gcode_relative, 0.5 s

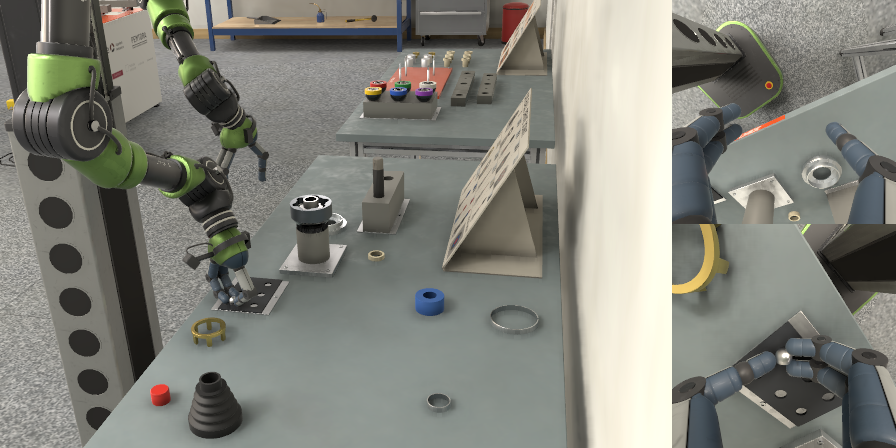R 187 -119 6, 0 0 -100, -72 69 0, 8, tips 0 -16 128, 12 10 131, -12 9 131. L 135 260 101, 0 0 -100, 65 76 0, 87, tips 0 53 145, 12 -51 147, -12 -51 147. Base. Camera 523 -1303 706, -11 91 -41, 99 9 -5

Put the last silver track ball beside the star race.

T1 G91 G1 X2.8 Y4.6 Z19.5 A0.0 B0.0 C0.0 S0.0
T1 M100 (thumb) 0.0 2.9 -1.0
T1 M100 (index) 0.0 -1.6 -0.3
T1 M100 (middle) 0.0 -2.5 -0.8
T2 G91 G1 X0.0 Y0.0 Z0.0 A0.0 B0.0 C0.0 S87.4
